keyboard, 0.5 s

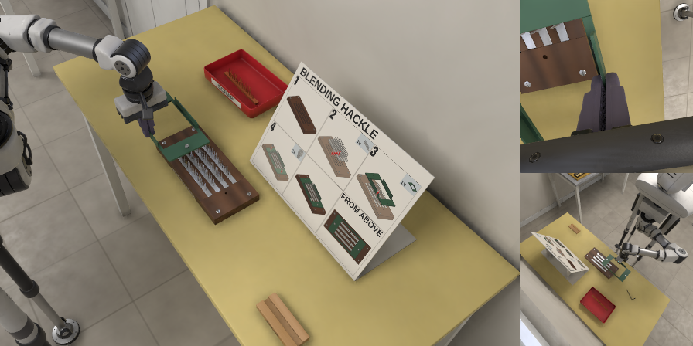R -277 900 866, -1 100 0, -82 0 -58, 3. Base. Camera 1008, 0 78 63, 100 0 0

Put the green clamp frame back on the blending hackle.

> d74 f6 s68 x3
